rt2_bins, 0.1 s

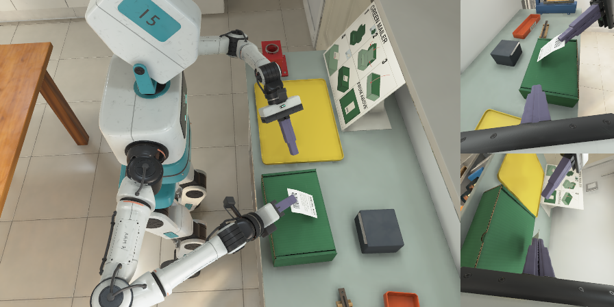R 446 -257 179, 69 57 -46, 54 3 84, 0. L 479 -77 165, 28 -69 -67, -93 -37 0, 0. Base. Camera 288 -706 1179, -1 53 -85, 100 -4 -4

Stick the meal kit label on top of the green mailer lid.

0 128 128 128 128 128 128 255 128 128 128 128 128 128 254 128 128 128
